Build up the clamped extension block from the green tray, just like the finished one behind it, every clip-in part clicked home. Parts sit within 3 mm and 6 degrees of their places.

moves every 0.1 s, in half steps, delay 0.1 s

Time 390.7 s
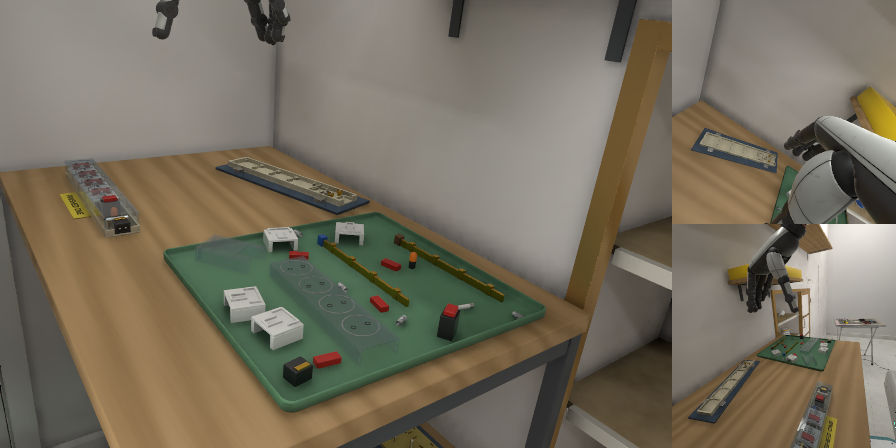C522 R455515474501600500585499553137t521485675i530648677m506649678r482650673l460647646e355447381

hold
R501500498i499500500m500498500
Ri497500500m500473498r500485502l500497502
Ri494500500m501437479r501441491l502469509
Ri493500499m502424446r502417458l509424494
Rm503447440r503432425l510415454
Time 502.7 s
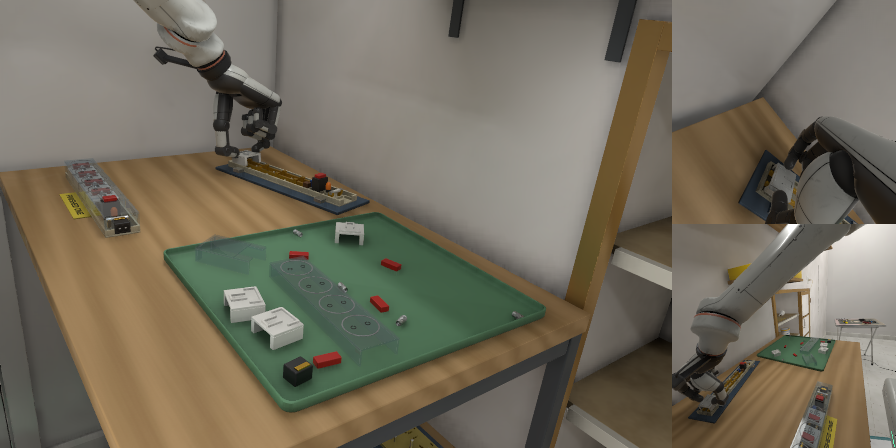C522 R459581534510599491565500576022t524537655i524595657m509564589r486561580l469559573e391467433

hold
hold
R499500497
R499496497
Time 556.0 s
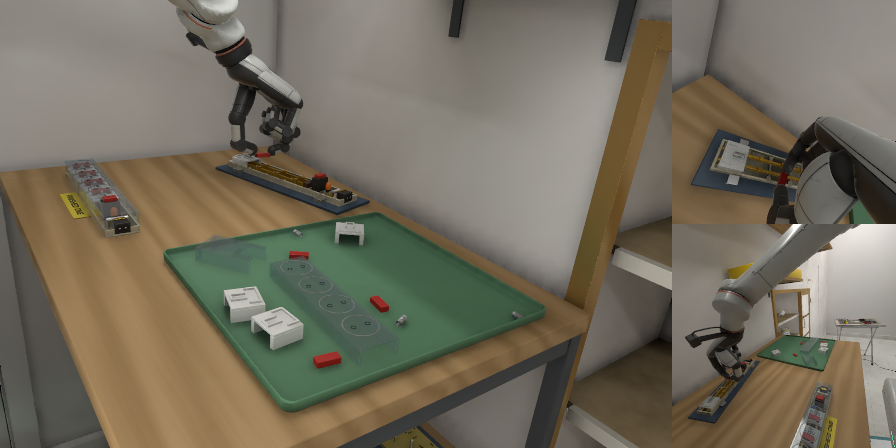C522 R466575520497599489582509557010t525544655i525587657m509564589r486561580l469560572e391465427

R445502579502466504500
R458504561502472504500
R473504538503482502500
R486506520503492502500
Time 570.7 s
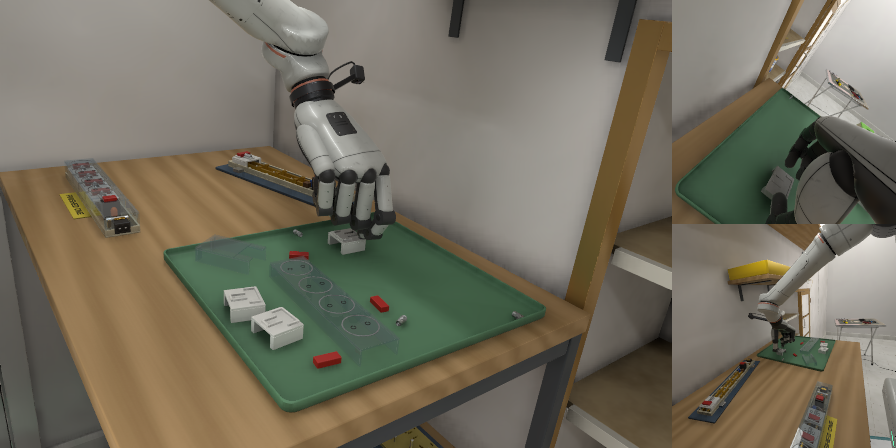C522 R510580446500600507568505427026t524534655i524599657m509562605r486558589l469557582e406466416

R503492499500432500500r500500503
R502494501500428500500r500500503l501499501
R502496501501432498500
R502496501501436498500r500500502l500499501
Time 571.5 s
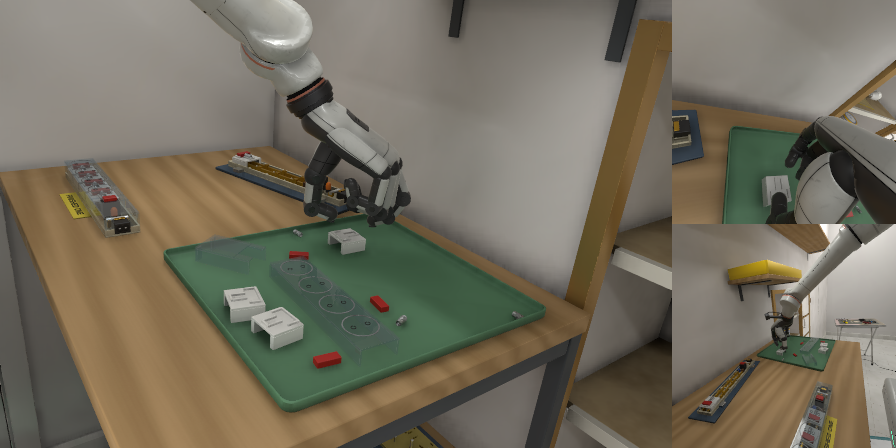C522 R511579447496600503600504506026t524534655i524599657m509562605r486557594l469555585e400461405

R503498499503466499500
R502498501503468499500
R501498498501468498500
R500498500501470498500
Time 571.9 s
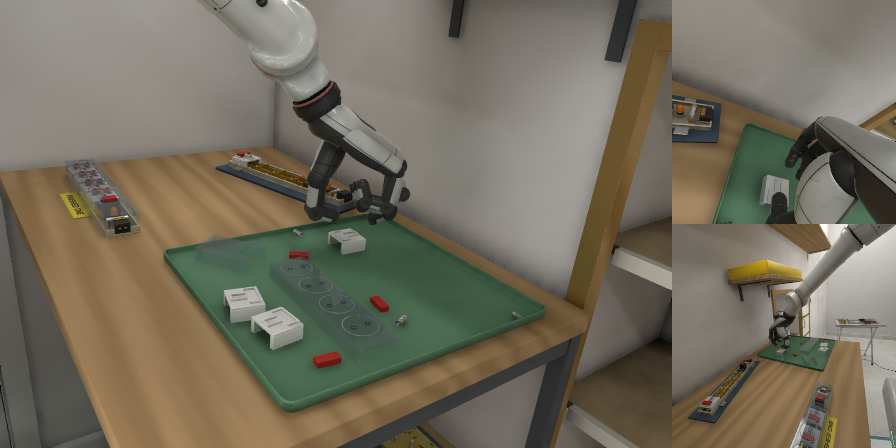C522 R512579447496600502596503528026t524534655i524599657m509562605r486557594l469555585e400461404

R500498500502470501500
R500498500502466501500
R500498500503462499500
R500498500503462499500
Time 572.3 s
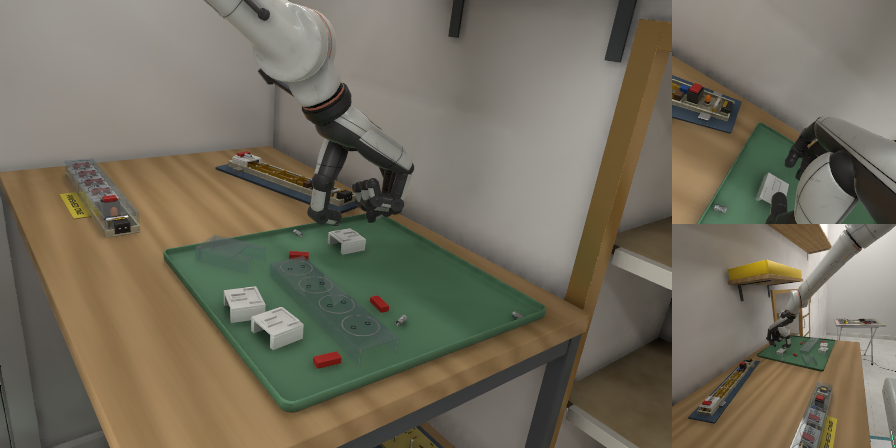C522 R512579447496600500584503554026t524534655i524599657m509562605r486557594l469555585e404462402

R502498501503460499500
R502498501503452499500
R501498503503442499500
R501498503503434502500
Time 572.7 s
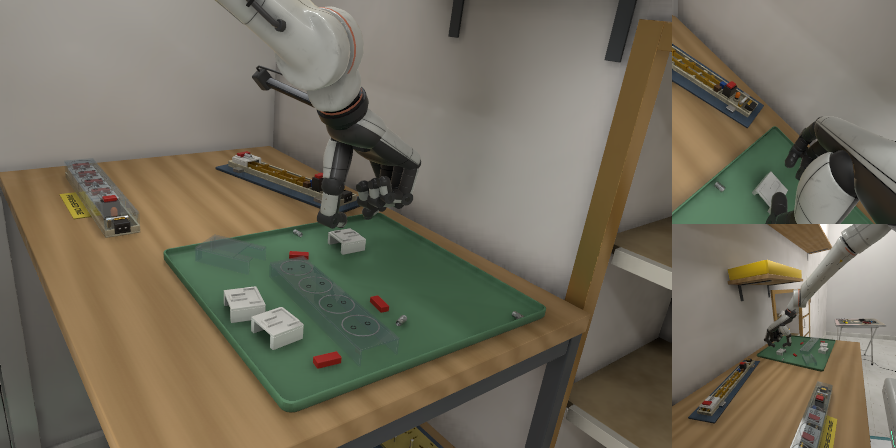C522 R512579447498600498564503576026t524534655i524599657m509562605r486557594l469555585e408464401

R502498501503428502500
R502498501504428500500
R502498501504426500500
R502500501503426502500
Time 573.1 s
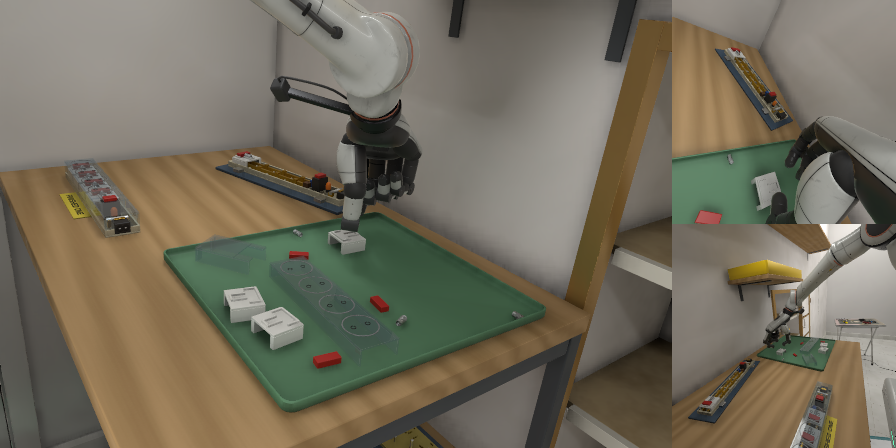C522 R513579448500600498516502599026t524534655i524599657m509562605r486557594l469555585e419471401

R500500500502428504500
R499500502502434504500
R499500502501444503500
R499500502501458503500
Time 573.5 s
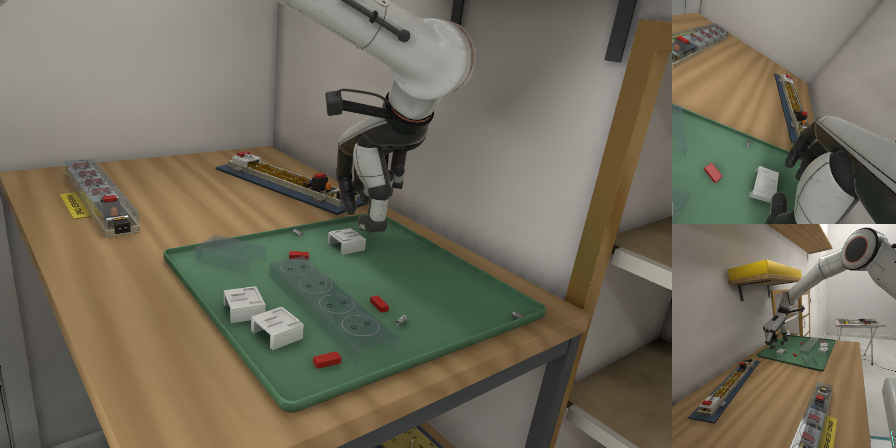C522 R514579448501600500465501594026t524534655i524599657m509562605r486557594l469555585e432482403

R499500502501474503500
R498500499501488503500
R498498499499496502500
hold
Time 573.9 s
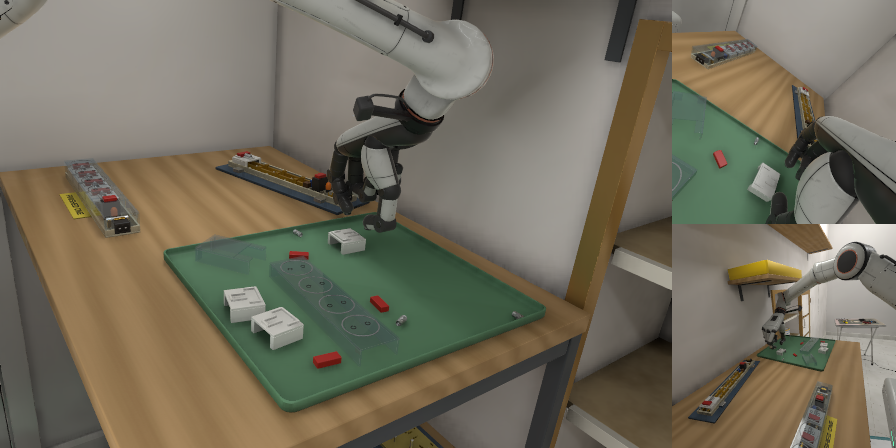C522 R514579448501600500449500586026t524534655i524599657m509562605r486557594l469555585e437489404

R497500501499500502500
hold
hold
hold
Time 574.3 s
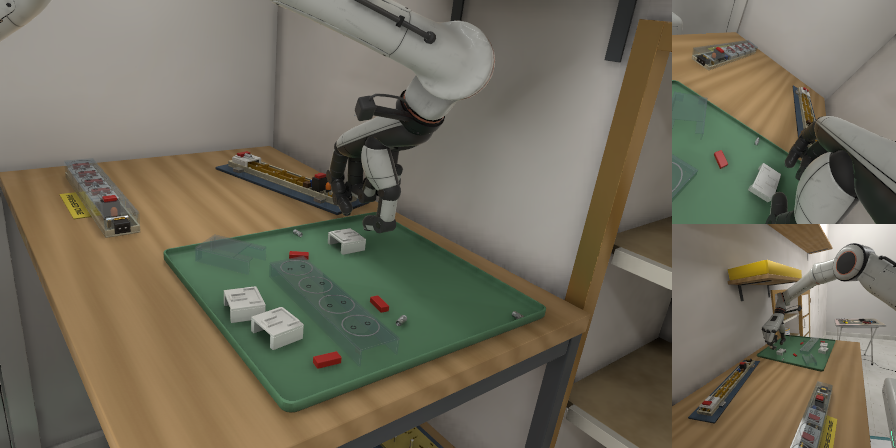C522 R514579448500600500449500586026t524534655i524599657m509562605r486557594l469555585e437489405

R488504493
R479512488
R480514486
R484512491
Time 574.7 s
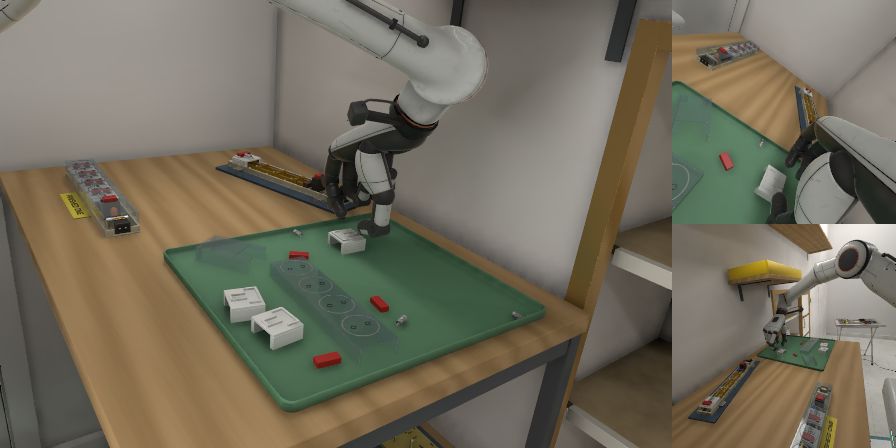C522 R511581446500600500449500586026t524534655i524599657m509562605r486557594l469555585e436487404

R491514495
R497518498
R498516499
R498508499
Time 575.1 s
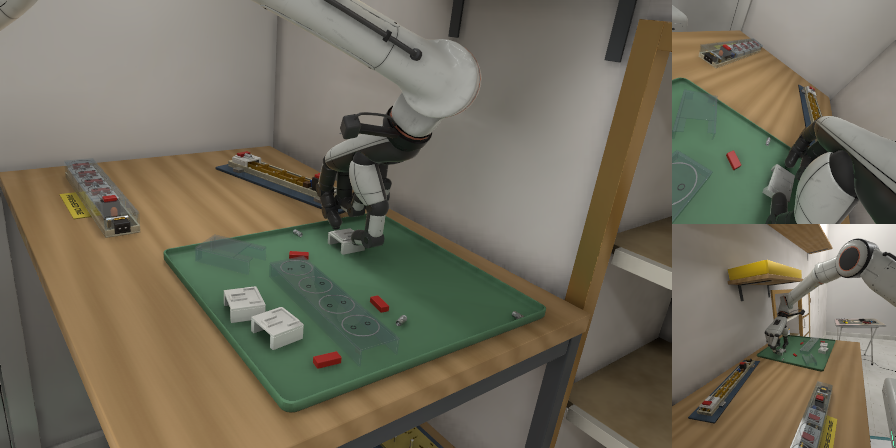C522 R510585446500600500449500586026t524534655i524599657m509562605r486557594l469555585e436487404

hold
hold
Rt500504500i500497500
Rt500506500i500495500
Ri500495500
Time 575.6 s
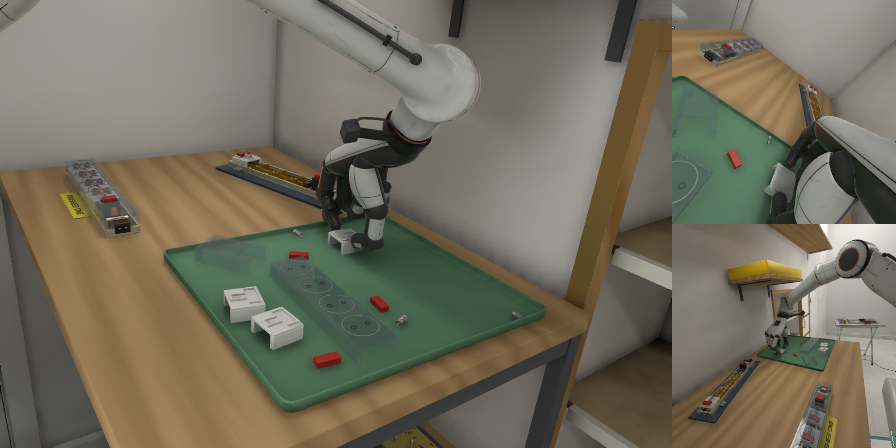C522 R510585446500600500449500586023t524536655i524598657m509562605r486557594l469555585e436487404

Rt500499500i500499500
Rt501502498i501496498m500500498r500500498l501501498
Rm500500497r500500497l501501497
Rt500504499m500500496r500500496l501501497
R498496499m500500497l500500497
R498492499t500505499i500496499m500500497r500500498
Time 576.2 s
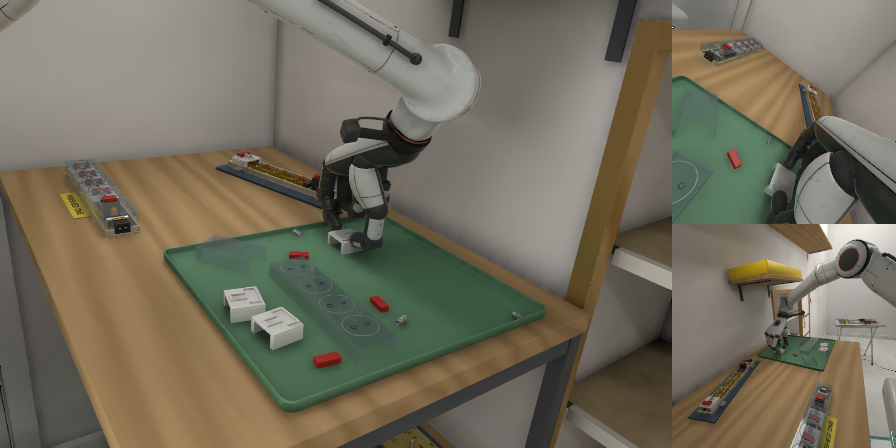C522 R510585446500600500449500586021t524537654i524595656m509562601r486558590l470556582e436487404

R498486499r500501498l500500498
R498480499t501506498i501495498m500500498r500501498
R500474500t501507498i501494498m500500498r500501497l501501498
R500470500
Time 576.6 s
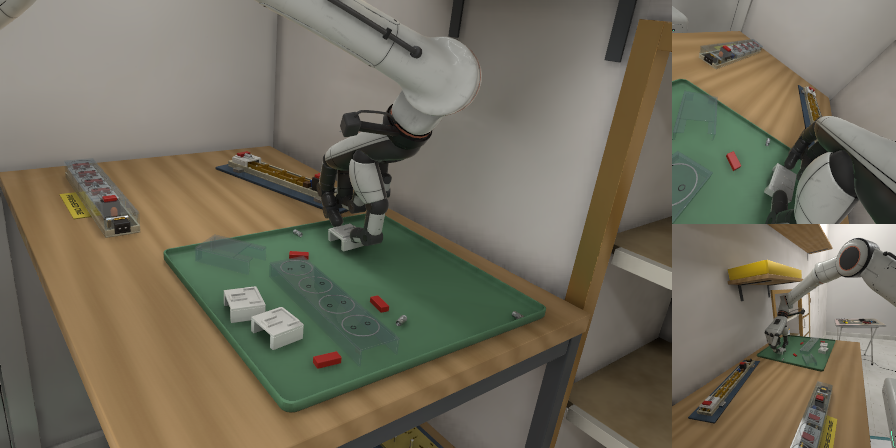C522 R510583446500600500449500586021t524537655i524596656m509562599r486558588l470556580e435486404

R497470501t500508498i501493498m500501498r500501498l500501498
R497472501i501492497m500501497r500501498
R498482499t500509497i501491497l500500498
hold
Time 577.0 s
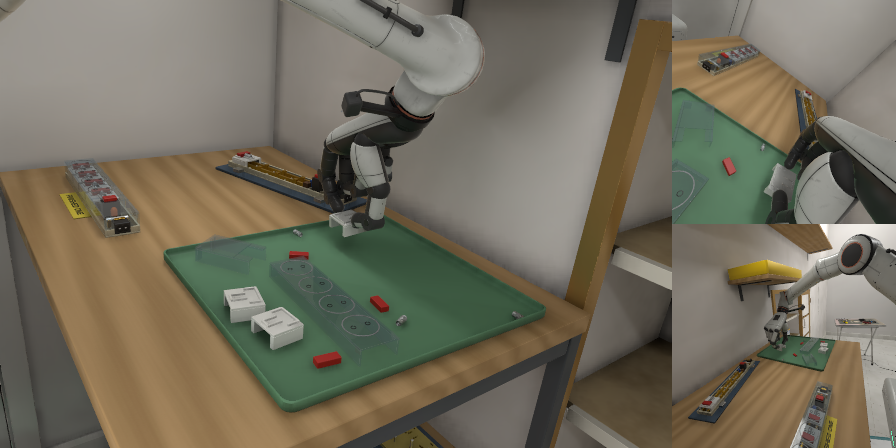C522 R510576446500600500449500586021t524537655i524596657m509563595r486559585l469558577e434485403

Rt501511496i502490496m500500498r499500498
hold
R499498502t501512496i502488496m500500498r500501498l500501498
R495498509500506500500
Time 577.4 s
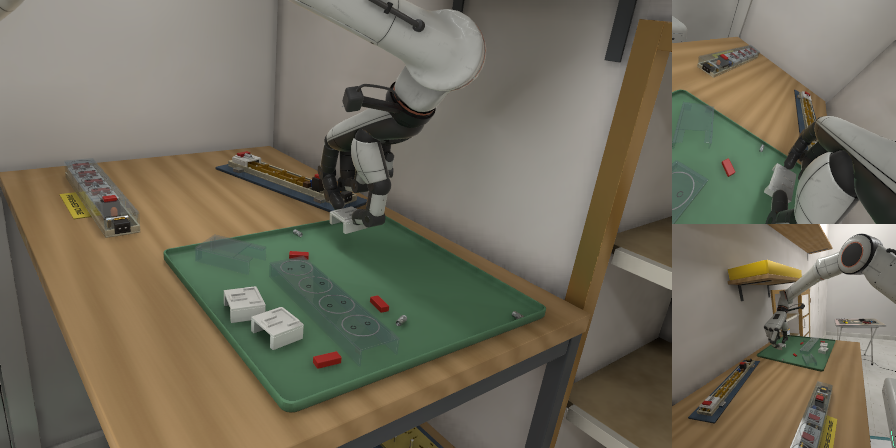C522 R510576446500600500449500586021t524537655i524596657m509563593r486559583l469558575e434485403

R488498521499516502500t501513495i502487495m500501498r500501498
R476496541499532502500
R467496562499548502500t501514495i502486494m500501498r499501498l501501499
R453494584501562503500
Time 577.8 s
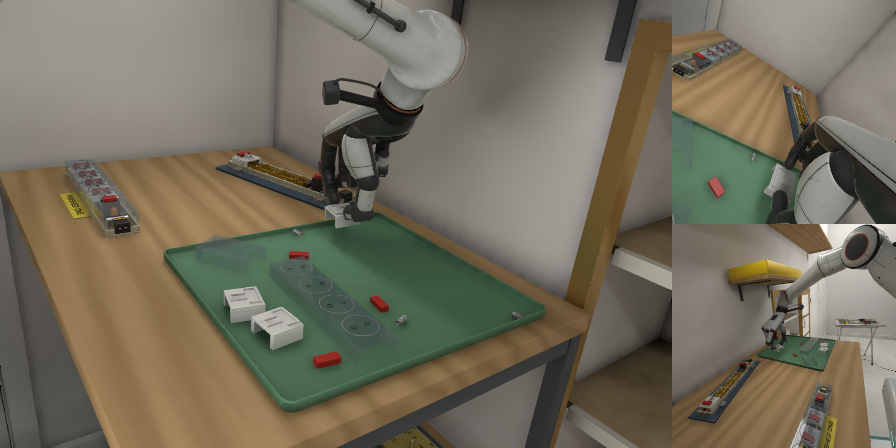C522 R506576454497600499470500595021t524537655i524595657m509564591r486560581l469559574e427478405

R446492601501572503500
R442492607501572503500
R438494610502568501500
R436494613504560500500t501515495m500500499r500501499l500500499
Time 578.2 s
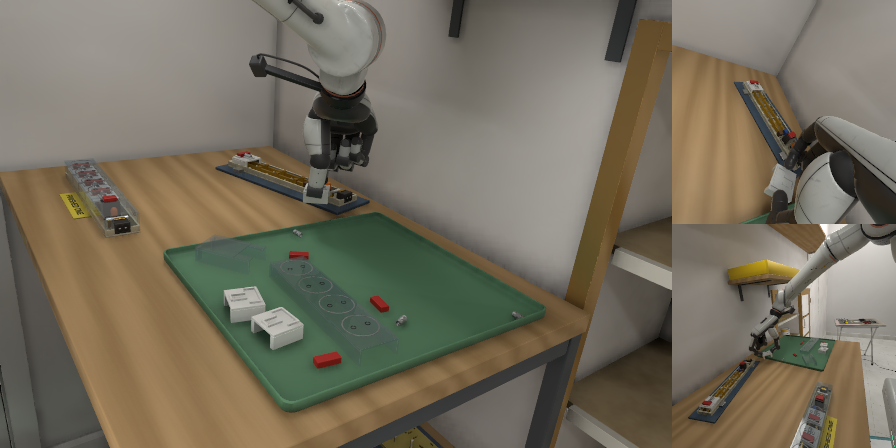C522 R494576477493600501522501598022t524537655i524595657m509564590r485561581l469559573e410467409

R436494613504554500500
R440494606504544498500
R442494603504534498500
R444494600504526498500
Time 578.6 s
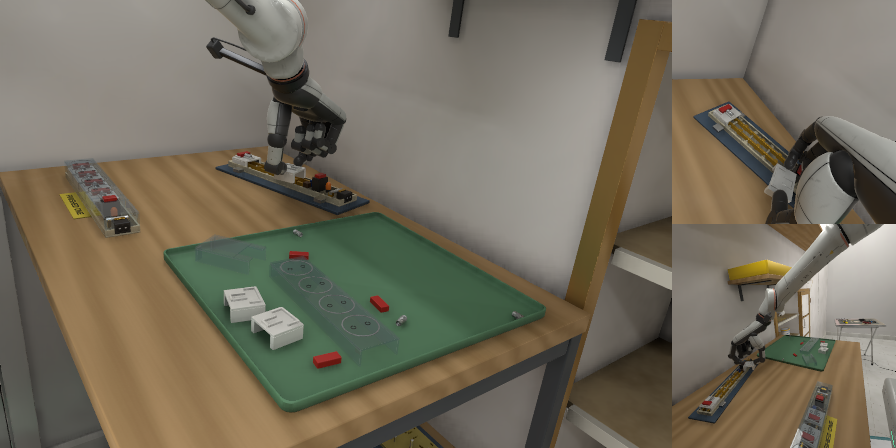C522 R481575500493600505553500585021t524537655i524595657m509564589r485562580l469559572e399463415

R444496600503520499500
R448498593501516498500
R454500582501512498500
R465502561504506498500
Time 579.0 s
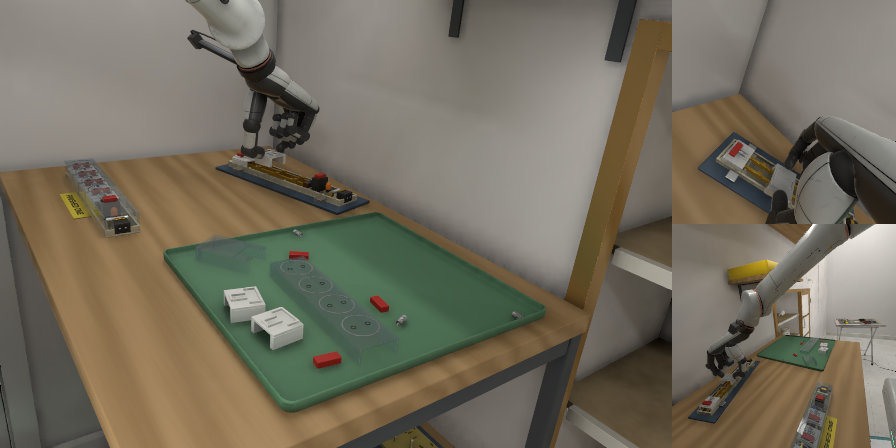C522 R471575521493600506564500577021t524537655i524595657m509564589r485562580l469559572e396464422

R478506538
R490506517
R499504502
R503502495
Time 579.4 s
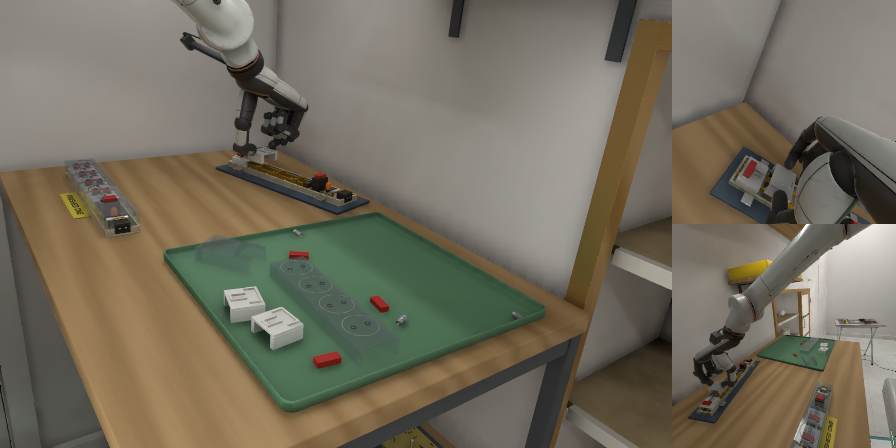C522 R468577526494600507564498576021t524537655i524595657m509564589r485562580l469559572e395465425

hold
hold
hold
R499500497502502501500
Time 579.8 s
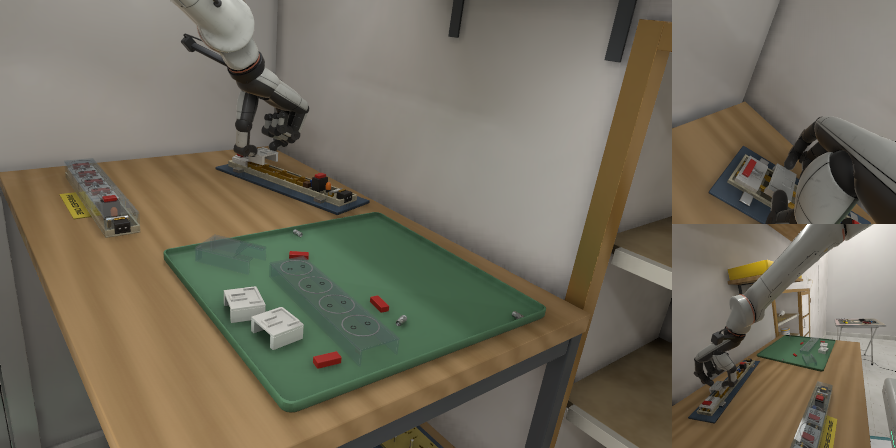C522 R468577526494600508564498576021t524537655i524595657m509564589r485562580l469559572e396465425

R500502496501502503500
R498506496501502503500
R497508498
R498508499
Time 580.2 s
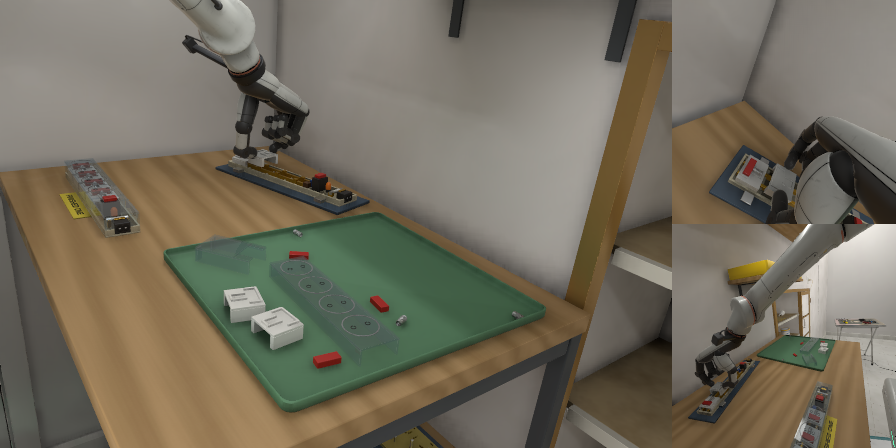C522 R468579526493599508566499575021t524537655i524595657m509564589r485562580l469559572e396465425

R502506497
R503504495
R500502496
R499502497
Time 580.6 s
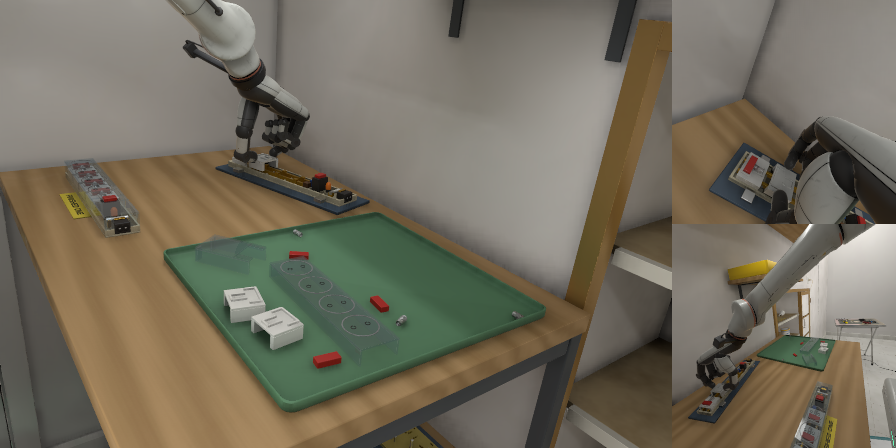C522 R469580525493599508565499576021t524537655i524595657m509564589r485562580l469559572e397466425

R499504497
R499504497
R499506497
hold
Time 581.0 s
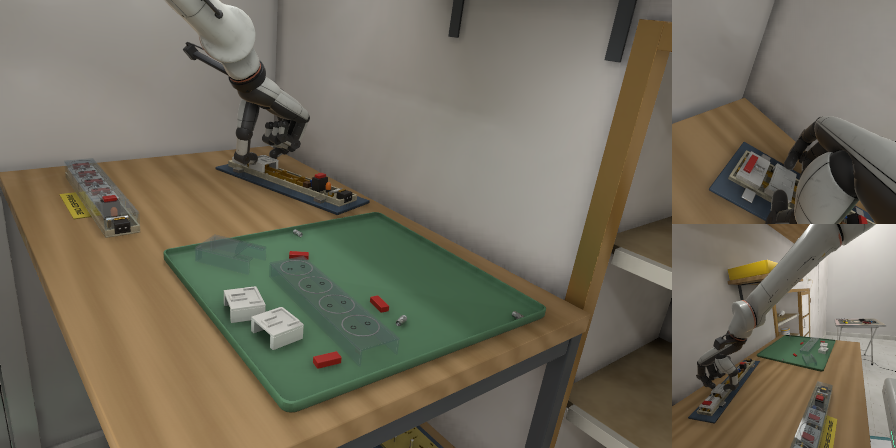C522 R469581525493599508566498576021t524537655i524596657m509564589r485562580l469559572e397466426

hold
hold
R497504498498500496500
R497506498494500494500
